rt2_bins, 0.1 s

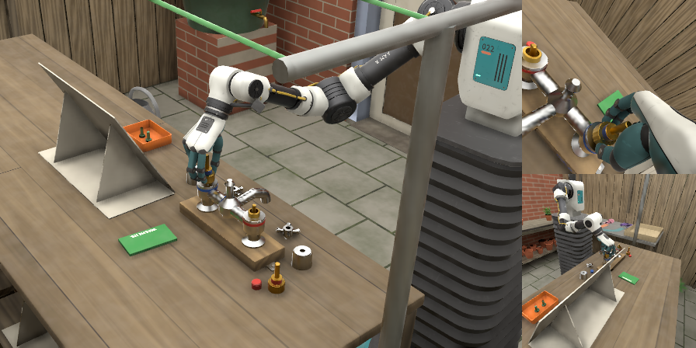R 569 -421 124, 0 0 -100, 98 20 0, 28, tips 16 26 124, 23 70 125, 6 69 125, -10 43 56, -22 42 51. Base. Camera 1464 645 949, -61 -60 -51, -71 70 2

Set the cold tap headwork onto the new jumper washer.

0 128 128 128 128 128 110 221 127 124 130 128 130 129 128 130 129 128 128 128 128 128 128 128 128 128
